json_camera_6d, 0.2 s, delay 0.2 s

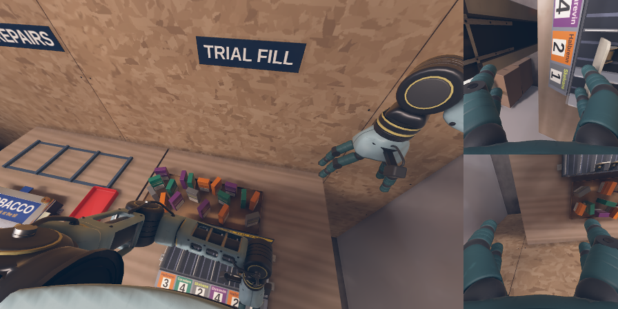R 288 46 415, 0 66 75, -95 -22 20, 112, tips 19 -66 131, 19 66 131, -19 66 131, -19 -66 131. L 46 450 517, -9 90 43, 20 -41 89, 112, tips 19 62 132, 19 -66 131, -19 -66 131, -19 61 133. Base. Head 17 49. Camera 785, 0 -66 -75
{"right": {"position": [0.288, 0.046, 0.415], "rotation": [-0.297, 0.717, -0.631, -0.955, -0.223, 0.197], "gripper": 0.112, "thumb": [0.019, -0.066, 0.131], "index": [0.019, 0.066, 0.131], "middle": [-0.019, 0.066, 0.131], "ring": [-0.019, -0.066, 0.131]}, "left": {"position": [0.046, 0.450, 0.517], "rotation": [-0.976, -0.164, 0.142, 0.199, -0.409, 0.891], "gripper": 0.112, "thumb": [0.019, 0.062, 0.132], "index": [0.019, -0.066, 0.131], "middle": [-0.019, -0.066, 0.131], "ring": [-0.019, 0.061, 0.133]}, "base": [0.000, 0.000, 0.000], "head": [0.301, 0.849]}

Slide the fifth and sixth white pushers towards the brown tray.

{"right": {"position": [0.289, 0.045, 0.417], "rotation": [-0.297, 0.715, -0.632, -0.955, -0.223, 0.197], "gripper": 0.112, "thumb": [0.019, -0.066, 0.131], "index": [0.019, 0.066, 0.131], "middle": [-0.019, 0.066, 0.131], "ring": [-0.019, -0.066, 0.131]}, "left": {"position": [0.065, 0.387, 0.575], "rotation": [-0.977, -0.162, 0.142, 0.198, -0.412, 0.889], "gripper": 0.112, "thumb": [0.019, 0.068, 0.130], "index": [0.019, -0.066, 0.131], "middle": [-0.019, -0.066, 0.131], "ring": [-0.019, 0.070, 0.130]}, "base": [0.000, 0.000, 0.000], "head": [0.301, 0.849]}
